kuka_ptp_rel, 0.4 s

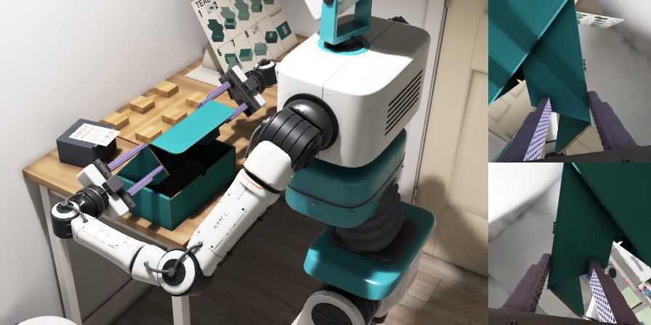R joints 34 49 -52 86 -27 61 -144, 452 -82 177, 2 100 0, -74 1 -67, 54. L joints 21 36 -13 76 -52 88 -131, 456 164 177, -1 -100 0, 74 -1 68, 54. Torso joints 370. Base. Camera -460 1179 1106, 45 -69 -57, -84 -54 0

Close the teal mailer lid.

R: PTP_REL {A1 -3.03, A2 -0.37, A3 1.65, A4 0.27, A5 -1.38, A6 0.18, A7 -7.85}
R: GRIP(54.0)
L: PTP_REL {A1 -2.00, A2 -0.80, A3 1.13, A4 -0.09, A5 -1.10, A6 0.97, A7 -8.23}
L: GRIP(53.0)
